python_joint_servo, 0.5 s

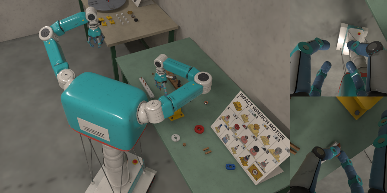R joints 87 54 -72 116 95 -88 -60, 398 -160 133, 1 0 -100, -76 65 -1, 0, tips 0 -6 123, 84 0 118, 0 5 123, -80 0 120. L joints 103 77 -65 104 -63 108 20, 401 299 331, 0 -1 -100, 82 -57 1, 43, tips 0 28 123, 28 0 123, 0 -28 123, -29 0 123. Torso joints 405. Base. Camera -716 -614 1329, 61 31 -73, 44 -90 -2
right.servo_j([1.512, 0.948, -1.252, 2.027, 1.666, -1.544, -1.044])
right.gripper.move(0.000)
right.move_thumb(0.000, -0.006, 0.123)
right.move_index(0.084, 0.000, 0.118)
right.move_middle(0.000, 0.005, 0.123)
right.move_ring(-0.080, 0.000, 0.120)
left.servo_j([1.795, 1.353, -1.131, 1.815, -1.097, 1.877, 0.356])
left.gripper.move(0.043)
left.move_thumb(0.000, 0.028, 0.123)
left.move_index(0.028, 0.000, 0.123)
left.move_middle(0.000, -0.028, 0.123)
left.move_ring(-0.029, 0.000, 0.123)
torso.move(0.405)
base.move(0.000, 0.000, 0.000)

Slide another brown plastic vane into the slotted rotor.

right.servo_j([1.460, 1.283, -1.159, 2.236, 1.774, -1.567, -1.160])
right.move_thumb(0.000, 0.003, 0.117)
right.move_index(0.085, 0.000, 0.118)
right.move_middle(0.000, -0.008, 0.116)
right.move_ring(-0.075, 0.000, 0.122)
left.servo_j([1.794, 1.352, -1.132, 1.817, -1.099, 1.876, 0.356])
left.gripper.move(0.044)
left.move_thumb(0.000, 0.029, 0.123)
left.move_index(0.029, 0.000, 0.123)
left.move_middle(0.000, -0.029, 0.123)
left.move_ring(-0.029, 0.000, 0.124)
